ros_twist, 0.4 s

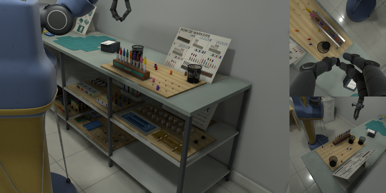R 593 -536 1143, 1 -1 -100, 21 98 -1, 10, tips 0 -14 176, 15 24 178, -15 14 178. Base. Camera -1261 -479 1462, 90 -11 -43, -11 -99 4

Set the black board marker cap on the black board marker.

twist: {linear: {x: -0.061, y: 0.038, z: -0.051}, angular: {x: 0.01, y: -0.01, z: 0.59}}
gripper: {position: 0.000}
thumb: {thumb_x: 0.000, thumb_y: 0.000, thumb_z: 0.000}
index: {index_x: 0.000, index_y: 0.000, index_z: 0.000}
middle: {middle_x: 0.000, middle_y: 0.000, middle_z: 0.000}
cmd_vel: {linear: {x: 0.000, y: 0.000}, angular: {z: 0.000}}
